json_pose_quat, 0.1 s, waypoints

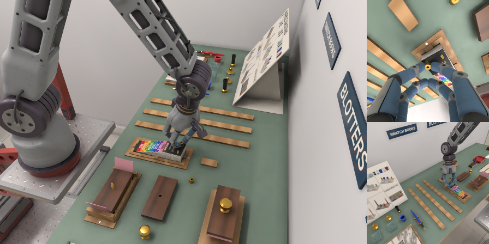R 650 154 910, -22 16 -96, -56 -83 -1, 8, tips 19 -12 147, 18 13 146, -18 6 144, -18 -6 144. Base. Camera 845 -433 1498, -22 73 -65, 96 29 0
{"arm": {"position": [0.650, 0.154, 0.910], "rotation": [0.043, -0.947, 0.290, 0.131], "gripper": 0.008, "thumb": [0.019, -0.012, 0.147], "index": [0.018, 0.013, 0.146], "middle": [-0.018, 0.006, 0.144], "ring": [-0.018, -0.006, 0.144]}, "base": [0.000, 0.000, 0.000]}

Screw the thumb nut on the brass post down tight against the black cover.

{"arm": {"position": [0.655, 0.158, 0.910], "rotation": [0.071, -0.858, 0.495, 0.119], "gripper": 0.000, "thumb": [0.019, 0.000, 0.142], "index": [0.018, -0.005, 0.138], "middle": [-0.018, -0.003, 0.139], "ring": [-0.018, 0.003, 0.139]}, "base": [0.000, 0.001, 0.000]}
